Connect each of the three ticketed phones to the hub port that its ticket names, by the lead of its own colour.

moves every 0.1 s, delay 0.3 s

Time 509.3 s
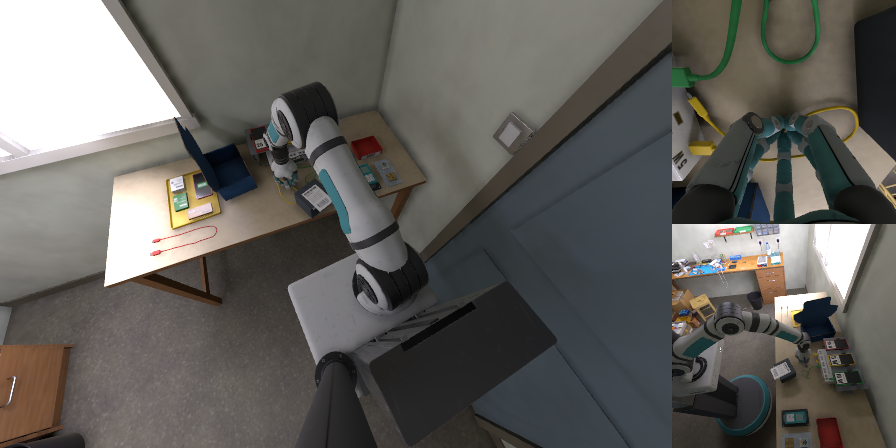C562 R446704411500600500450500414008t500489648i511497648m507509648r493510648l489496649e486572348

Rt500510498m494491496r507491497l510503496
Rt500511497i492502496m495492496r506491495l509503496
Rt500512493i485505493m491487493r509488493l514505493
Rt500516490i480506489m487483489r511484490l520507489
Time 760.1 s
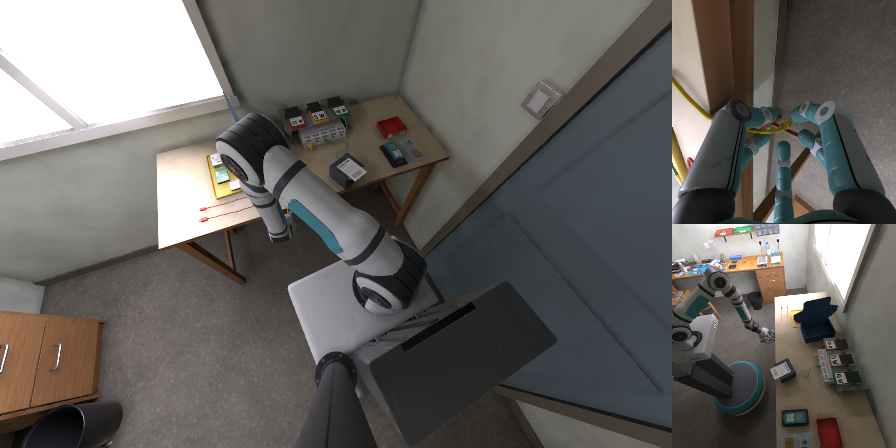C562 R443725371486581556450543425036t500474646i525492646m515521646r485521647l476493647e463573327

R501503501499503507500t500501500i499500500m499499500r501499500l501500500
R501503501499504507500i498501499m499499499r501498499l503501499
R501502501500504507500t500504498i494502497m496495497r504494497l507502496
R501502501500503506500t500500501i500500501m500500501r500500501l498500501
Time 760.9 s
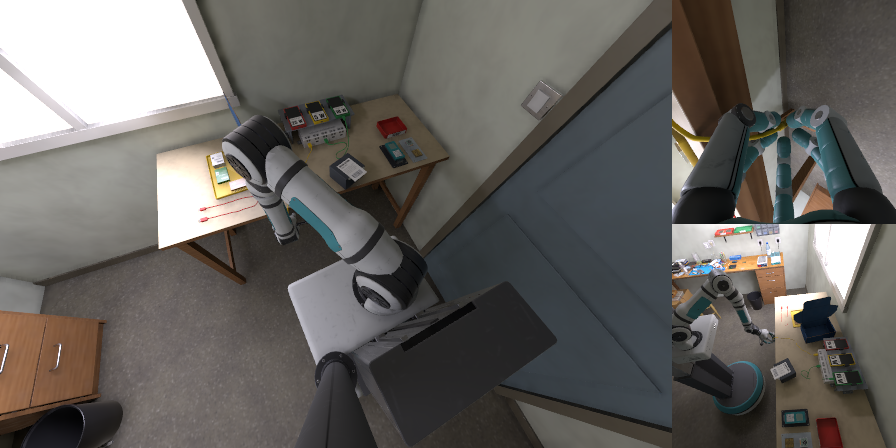C562 R442728372477579557436533430024t500479646i519494646m512516646r489515646l483495646e464577331

Rt500497502
R501499500i502499501
hold
hold
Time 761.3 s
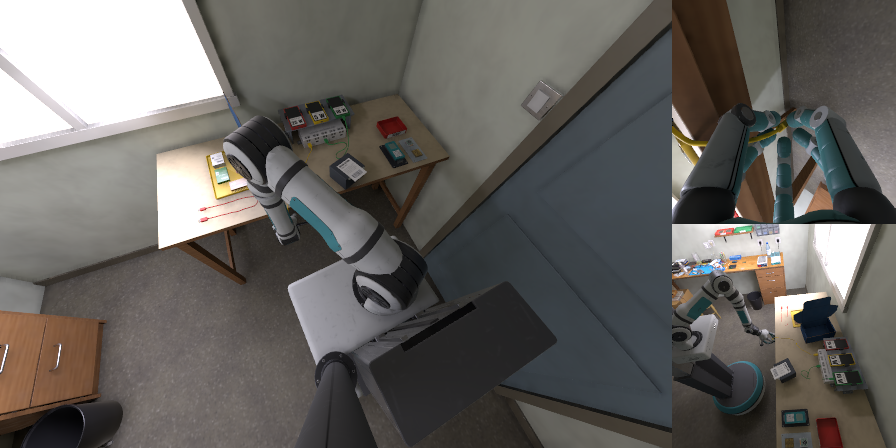C562 R442728372476578558435532431025t500479646i519494646m512516646r489516646l482494646e464577331

hold
R502499500501499500500
R502500501
R503500502501498500500
R503500502502497499500
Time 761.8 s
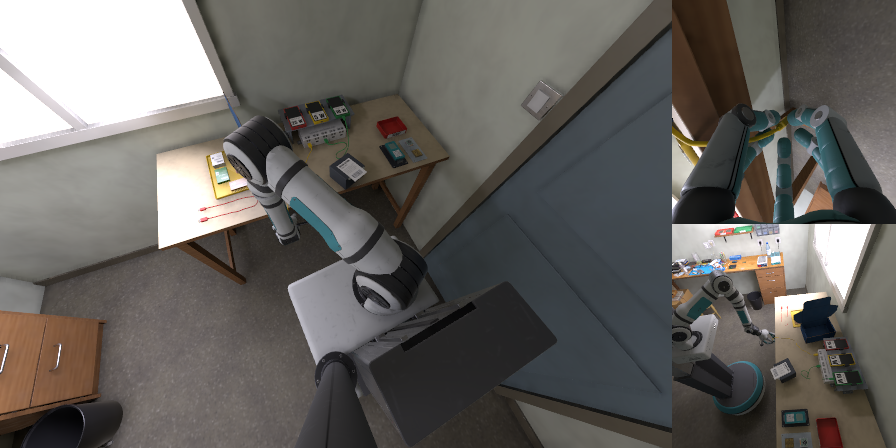C562 R442728372476578558435532431027t500479647i520494646m513517646r488517646l480494647e464577331

R503501502502497499500
R503501502502498500500
R503500501501498500500
R503500500
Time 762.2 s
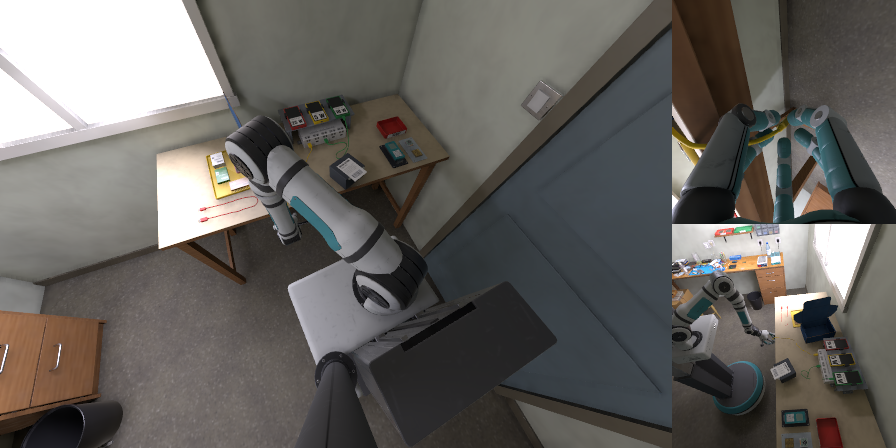C562 R443728373475577559438534429027t500479647i520494646m513517646r488517646l480494647e464578333

R502499500501499500500
R501499500
R500499500500500500500
hold
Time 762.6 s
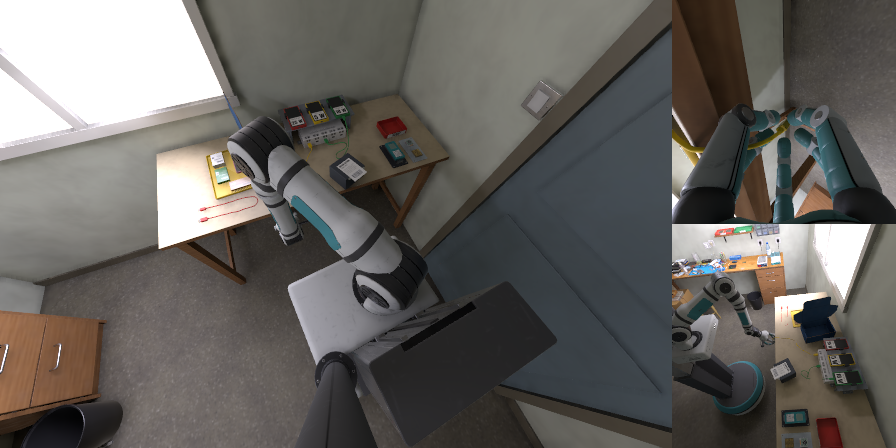C562 R444729374474576559440535428027t500479647i520494646m513517646r488517646l480494647e464579333

R501499500
hold
hold
R501500499501500500500t500502500i498501500m498498500r501498500l502501500
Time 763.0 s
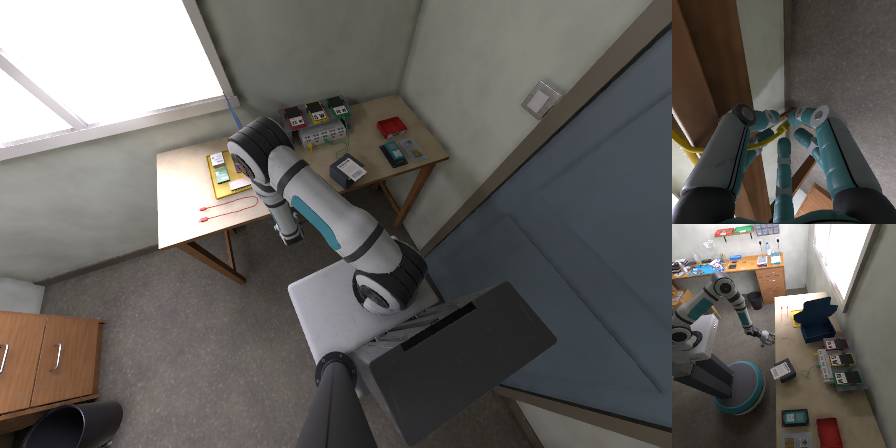C562 R444729374474576559440535428027t500479647i520494646m513517646r488517646l480494647e464579333

Rt500504498i496501498m497496498r503496498l505501498
R500500500502500501500t500501500i499500500m500499500r501499500l501500500
R500501500t500502499i498501499m499498499r501498499l502501499
R500501500502501501500t500505498i494502497m496495497r504495497l506502497
R501500500t500500501i500501500m499500500r500499500l501500500
R501500499501500500500t500503499i496501498m497496498r503496498l505501498
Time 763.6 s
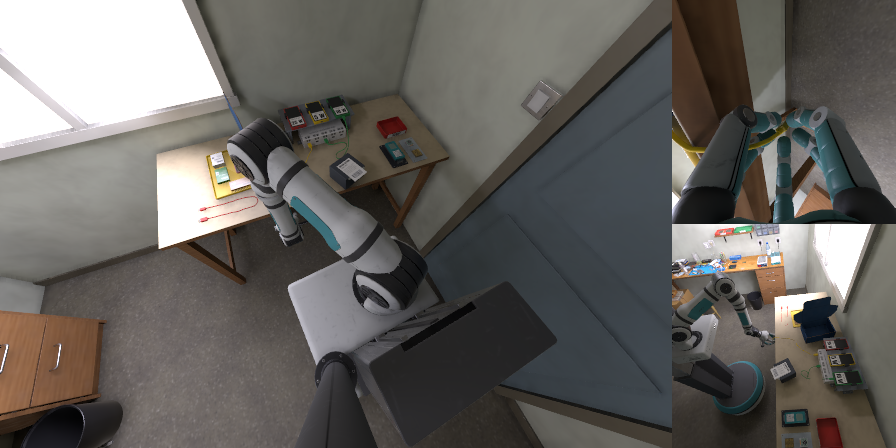C562 R443729374474575560440536429021t500481646i517494646m511515646r490515646l483494646e463580333

Rt500505497i492503496m495493496r505493496l508503496
Rt500498501i503499502m502502502r498503502l496499502
Ri505498503
Rt500495503i506497503l493498503
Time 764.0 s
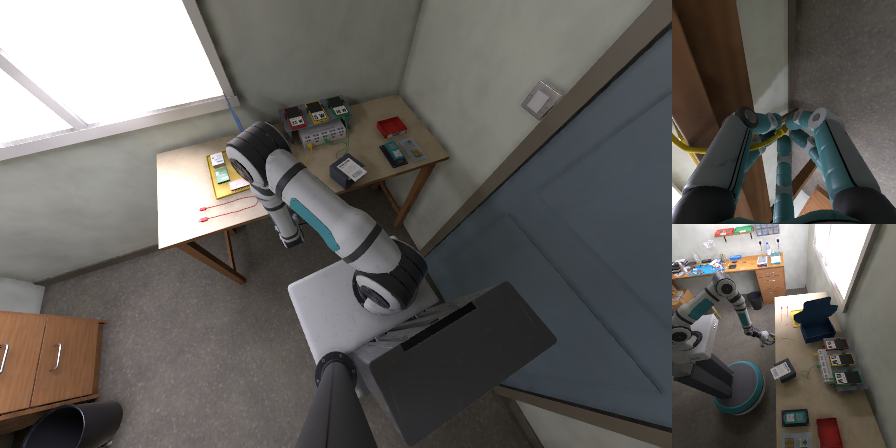C562 R443730374474574562440538430014t500484645i515496644m509512644r492511644l486495644e462582333

Rt500498501i503498502l497499502
Ri501500500l499500500
hold
hold
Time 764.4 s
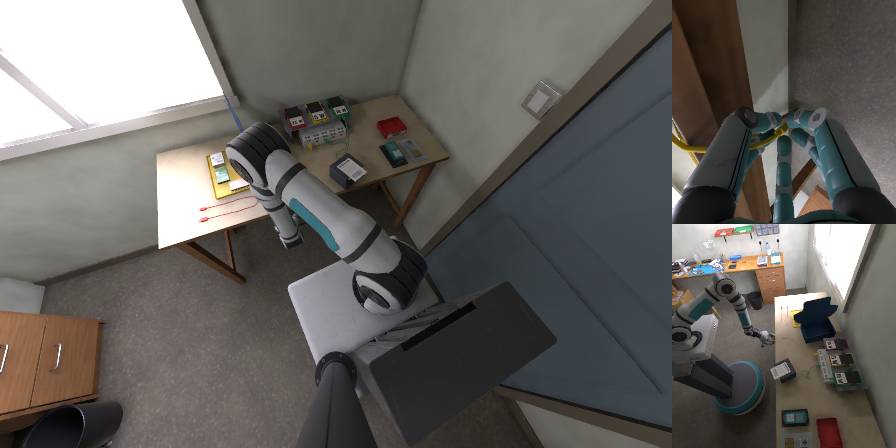C562 R443730374474574562440538430020t500481647i518495646m510514646r490514646l482495646e462582333

hold
Rt500504500i497501500m498498500r502498500l503501500
R501499500t500506500i496501500m497496500r503496500l504501500
R501500500i496501500l504501500
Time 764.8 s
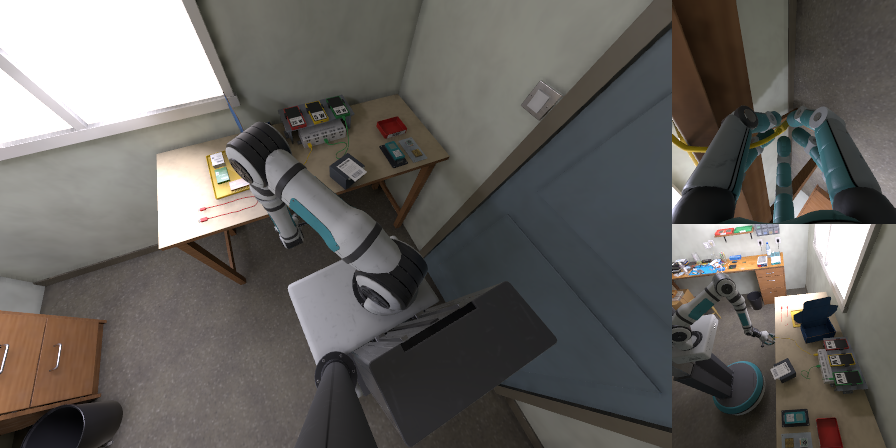C562 R443730374474574562440538430021t500481647i518494646m511515646r489515647l482494646e462582333

Rt500506500i495501500m497496500r503496500l505501500
R501499500t500506500i495501500m497496500r503496500l505501500
Rt500502500i495501500m497496500r503495500l505501500
Rt500503498i497501498m498497498r502497498l503501498
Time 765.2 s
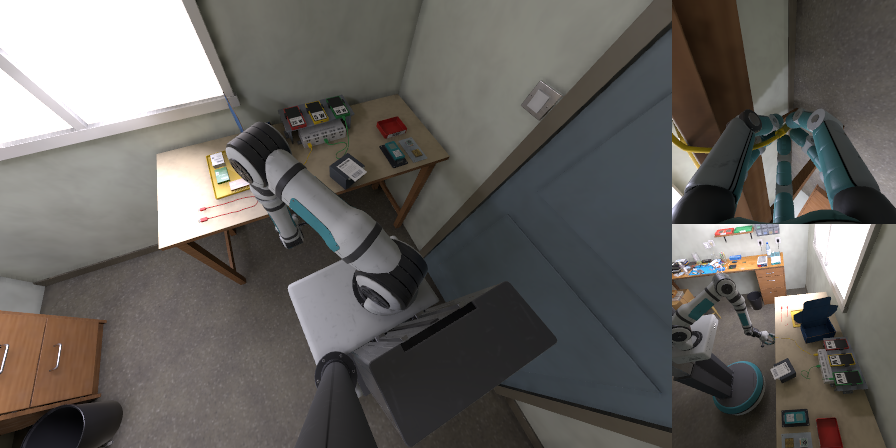C562 R443730374474574562440538430014t500486647i516495647m509512647r491512647l485495647e462582333

Rt500507495i491503494m495493494r506492493l508502494
Rt500512493i486504491m492489491r509488490l513504491
Rt500512493i485505490m491487490r510487490l515505491
Ri485504491m492488492l514504492
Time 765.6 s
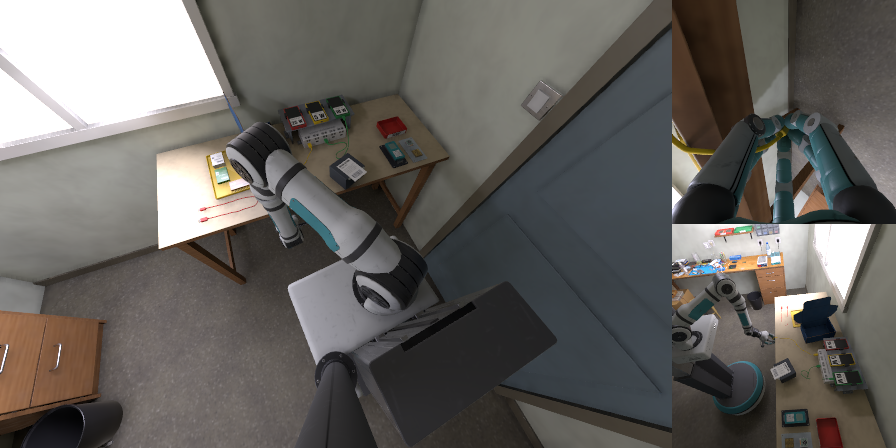C562 R443730374474574562440538430009t500488648i513496647m507510647r492510648l487496647e462582333

hold
hold
hold
hold
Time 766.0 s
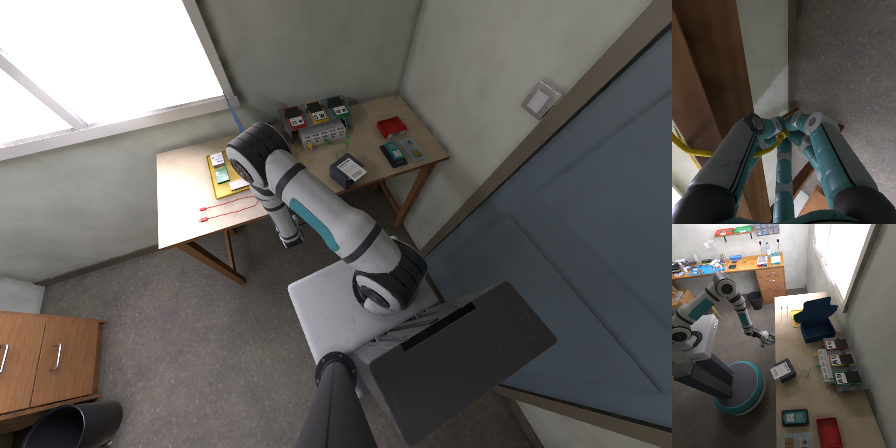C562 R443730374474574562440538430006t500489646i512497646m506509646r493510646l488497646e462582333

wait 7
Rt500514492i481504488m491485489r512484487l517504489
R501498499t500522485i471508477m484476478r518475476l528507478
R501497499t500527479i465510469m480471469r522470467l535509470
R502497498t500527479i465510468m480471469
R502497498i465510469m481472470
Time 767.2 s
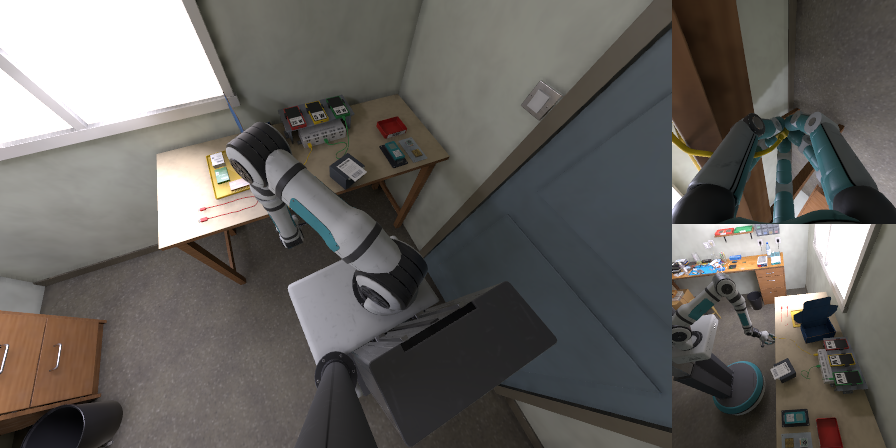C562 R443730374474574562440538430005t500490646i512496646m506508646r493509646l489497645e462582333

R501497499
R501497499
hold
R501498499
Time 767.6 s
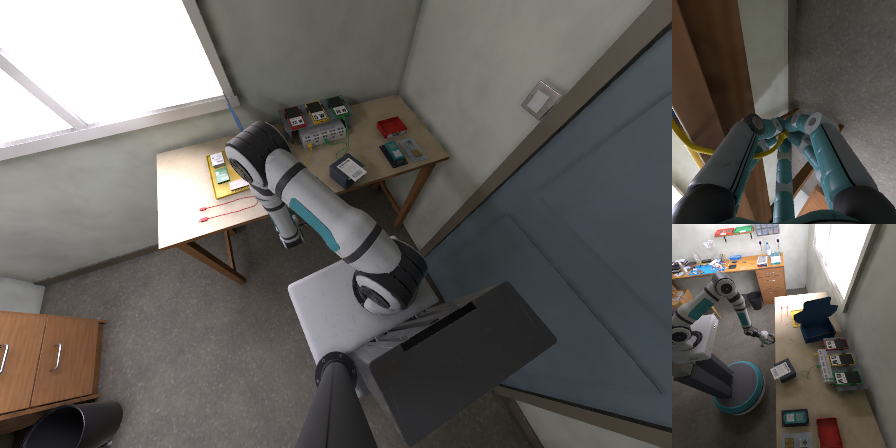C562 R443729373474574562440538430004t500490646i512497645m505508645r494509645l489497645e463581333

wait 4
Rt500515491i480505487m489484487r512483486l519505487
Rt500501500i499500500m500499500r500499500l501500500
Rt500499500i501500500m500501500r500501500l499500500
Rm500500499
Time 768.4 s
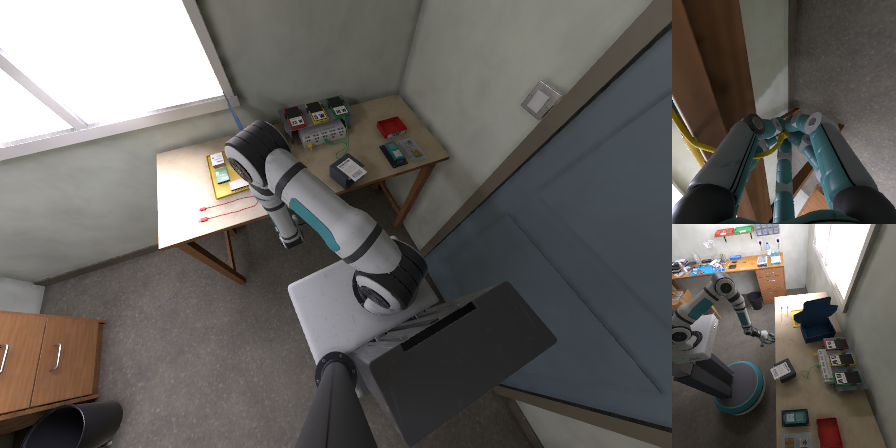C562 R443728373474574562440538430004t500490646i512497645m505508645r494509645l489497645e463580332

Rt500500499i500500499m500500499r500500499l500500499
Rt500500499i500500499r500500499l500500499
Rt500495499i504499499m502503499r498503499l496498499
Rt500494499i505498500m503504500r498503500l494498500
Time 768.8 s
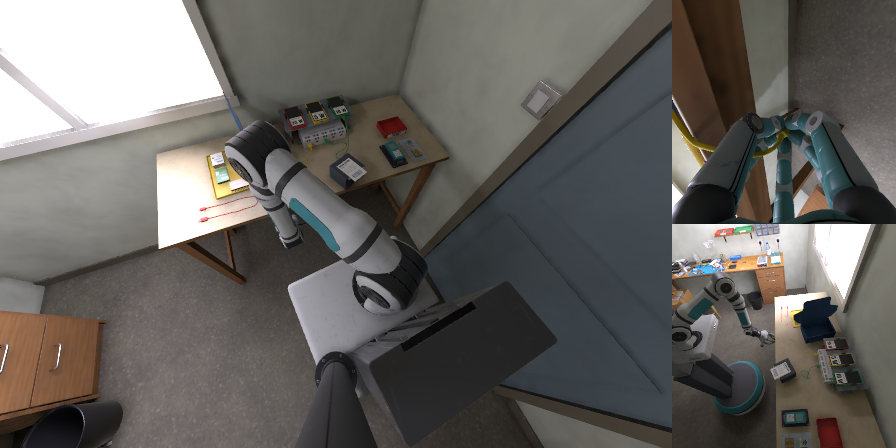C562 R443728373474574562440538430009t500488647i514496646m507510646r492511646l487497646e463580332

Rt500494500m503504501r498503501l494498501
Rt500497501i502498501r498502501l498499502
Ri499499501m502501501
Rr499501500
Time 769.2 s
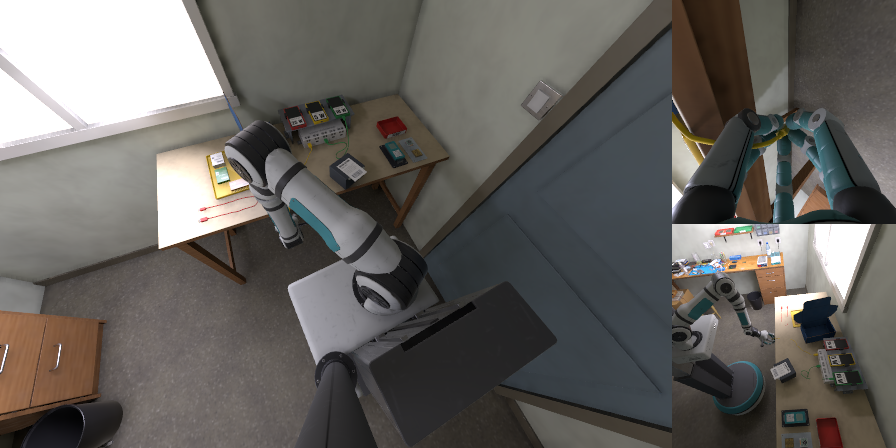C562 R443728373474574562440538430014t500484646i517496645m508512645r491512646l484495645e463580332

R502498499t500501500m501501500
hold
hold
hold
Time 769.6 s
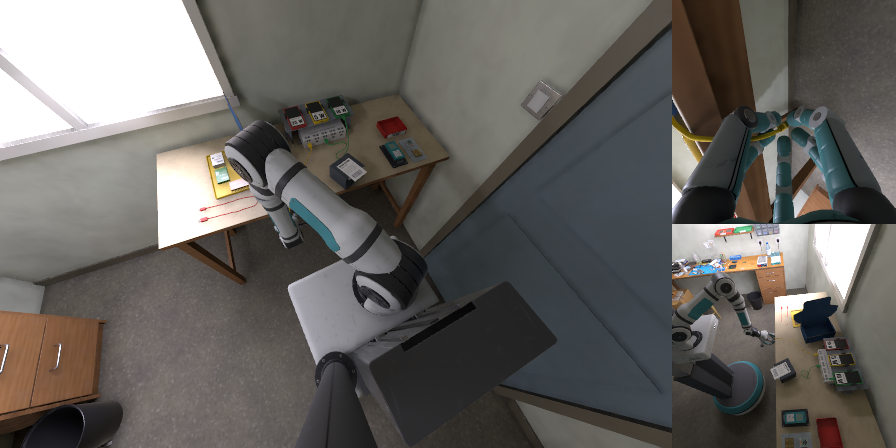C562 R443728373474574562440538430020t500481647i518494647m510514646r489514646l482494647e463580332

hold
hold
hold
R501499500
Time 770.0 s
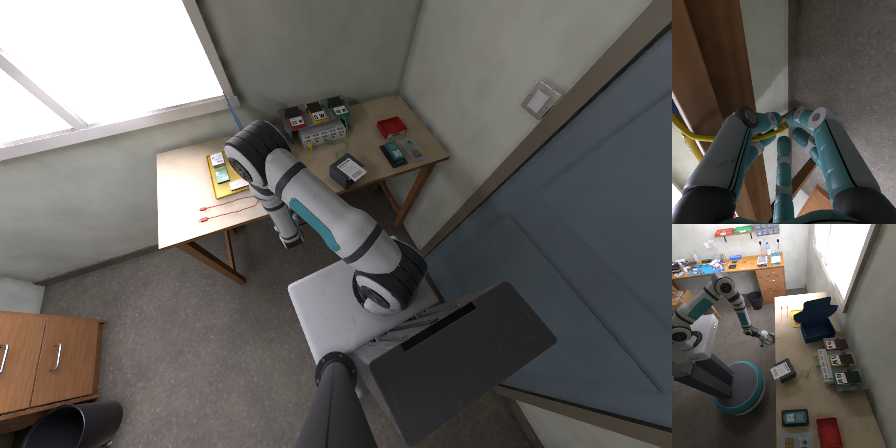C562 R443728373474574562440538430021t500482647i517494647m511515646r489515646l482494647e463580332

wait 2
R501498499
hold
R501498499
Rt500502500i498501500m500499500r501499500l502500500
Rt500505500i495502500m498496500r503496500l505501500
hold
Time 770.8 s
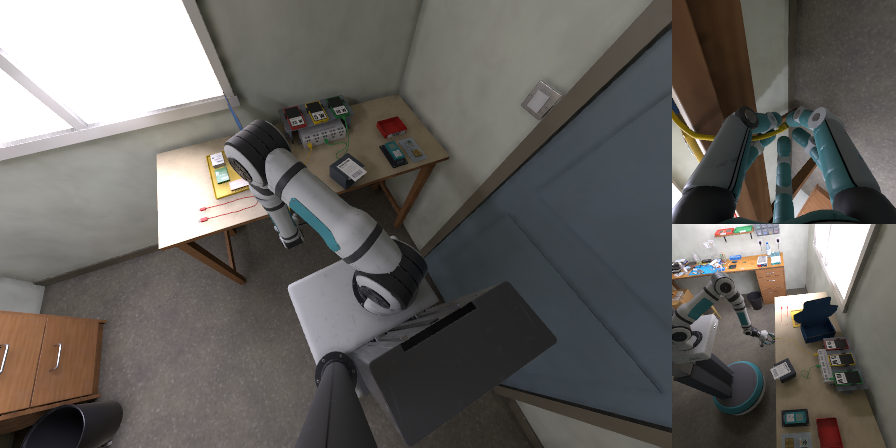C562 R443728373474574562440538430021t500482647i517494647m511515646r489515646l482494647e463580332

Rt500505500i495502500m497496500r503496500l506502500
Rt500505500i494502500m497496500r503496500l506502500
Rt500502500i499500499m497496500r502497500l501501499
Rt500502499i496501498m499499499r501498499l504501498
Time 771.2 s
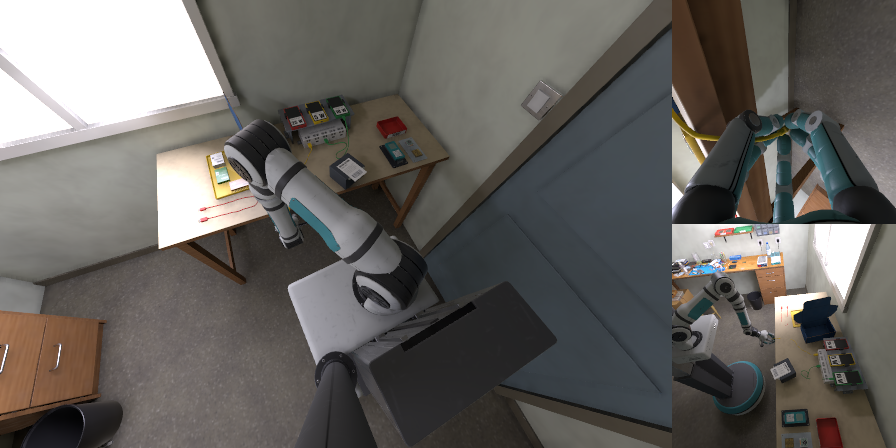C562 R443728373474574562440538430013t500486647i514496647m509512647r491512647l486495647e463580332

Rt500506496i491503494m496494495r505493495l510503494
Rt500510494i485505491m493490492r508489491l515504491
Rt500511493i483505489m491488491r509487490l518505489
hold
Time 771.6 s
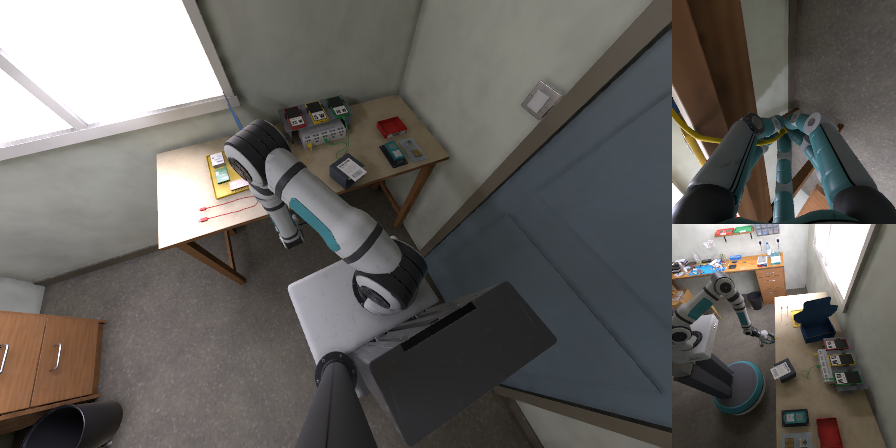C562 R443728373474574562440538430009t500488647i513496647m508510647r493510647l487496647e463580332

Rm493489492
Rl516504490
hold
hold
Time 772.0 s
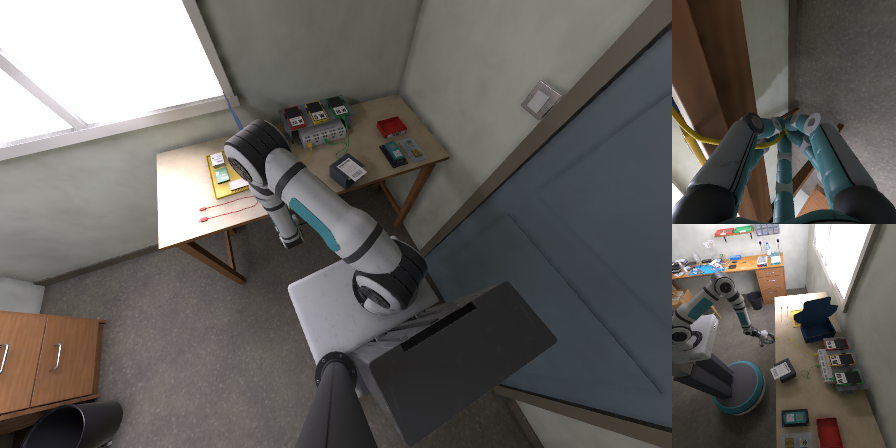C562 R443728373474574562440538430007t500489646i512497646m506509645r494510646l488497647e463580332

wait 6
Ri484504491m494489493l517503491
hold
hold
Rt500517489i474507482m488481485r512480484l526506481
Rt500525481i464510468m481472472r519471471l537510467
Rt500526480i463511466m481471470r520470469l538510465
Rt500526480i463511466m481472471r519471470
hold
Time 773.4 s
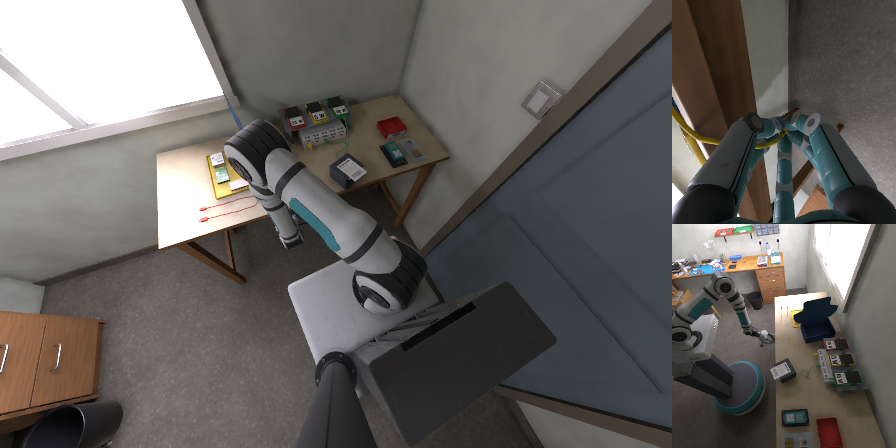C562 R443728373474574562440538430005t500489646i512497647m506509645r494509645l489497647e463580332

hold
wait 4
R500498498499500500500
R499496496497500499500
R499495496497499499500
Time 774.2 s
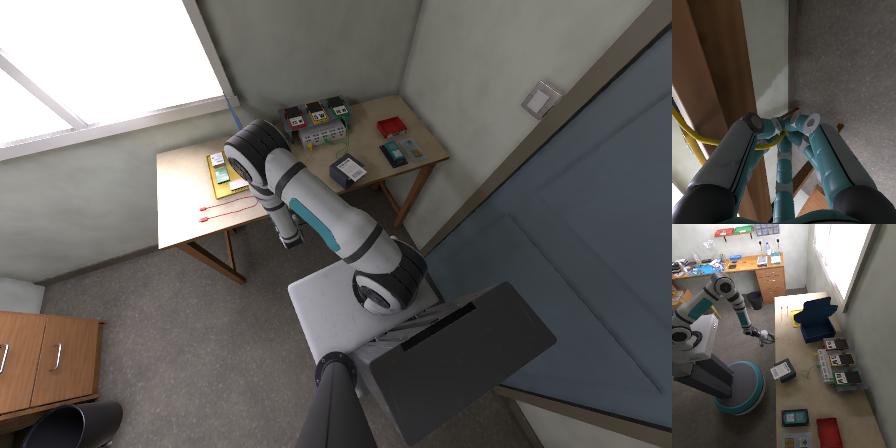C562 R443728373474574562440538430004t500490645i511497646m506508645r495508645l489497646e463580332

R500496496497499499500
R500496497497500498500t500526480i463510466m482472472r518471471l538509466
R500494497498500498500
R500494497498500498500
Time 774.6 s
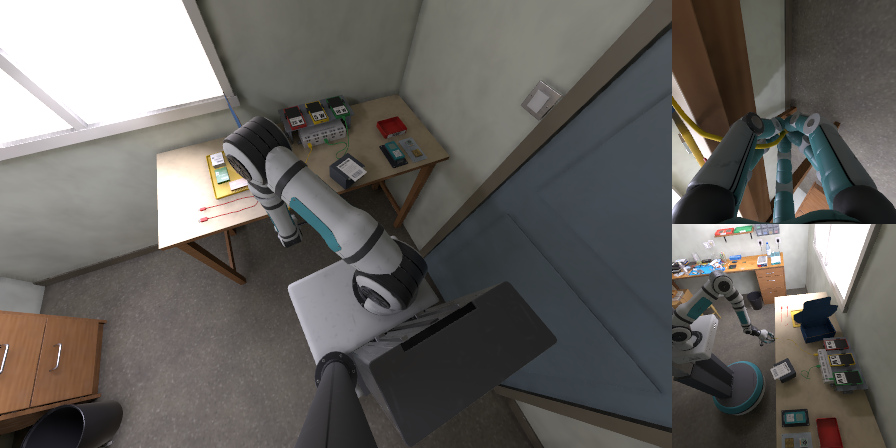C562 R443727371474577559441535428004t500490645i511497646m506508645r495508645l489497646e464577331

R501494497497500497500
R501493498497500497500
R502492498497500496500
R502491499497500496500
